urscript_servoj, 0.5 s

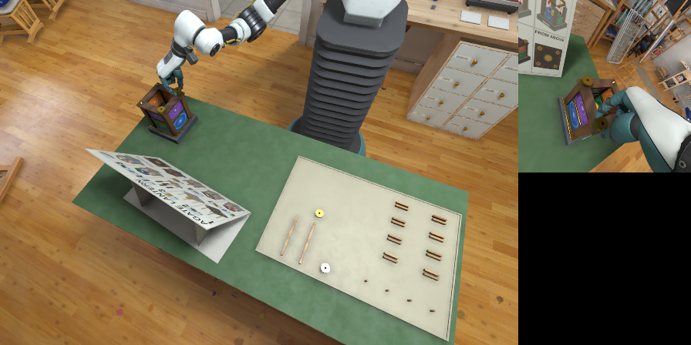R joints 30 41 87 12 -91 43, 503 -562 175, -2 -1 -100, 61 -79 0, 2, tips 4 34 125, 27 59 126, 7 45 68, -10 42 61, -22 40 55. Torso joints 352. Base. Camera 1047 -35 823, -43 -19 -88, -33 94 -4
servoj([0.5194, 0.7159, 1.5206, 0.2051, -1.5822, 0.7583])
rq_move(249)
set_thumb([0.004, 0.034, 0.125])
set_index([0.027, 0.059, 0.126])
set_middle([0.007, 0.045, 0.068])
set_ring([-0.010, 0.042, 0.061])
set_little([-0.022, 0.040, 0.055])
set_torso([0.352])
set_base([0.000, 0.000, 0.0000])

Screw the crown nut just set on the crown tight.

servoj([0.5192, 0.7153, 1.5206, 0.2048, -1.5833, 0.7582])
rq_move(255)
set_thumb([0.019, 0.044, 0.121])
set_index([0.018, 0.051, 0.122])
set_ring([-0.010, 0.042, 0.062])
set_little([-0.021, 0.041, 0.055])
set_base([0.000, 0.000, -0.0006])
